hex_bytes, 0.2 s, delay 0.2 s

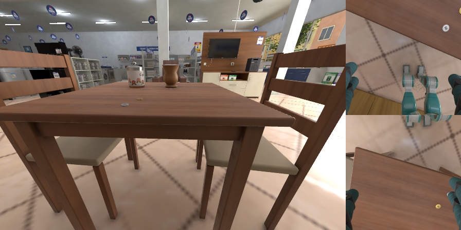R 88 -132 260, 0 100 0, -95 0 -30, 126, tips 0 -75 146, 12 74 147, -12 74 147. L -266 -120 214, 0 100 0, 95 0 30, 126, tips 0 75 145, 12 -74 147, -12 -74 147. Camera 865, 0 37 93, 100 0 0

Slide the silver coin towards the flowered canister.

7028F796583266A84A000800800800800800800800800800800800800800800800000800800800800800800800800800
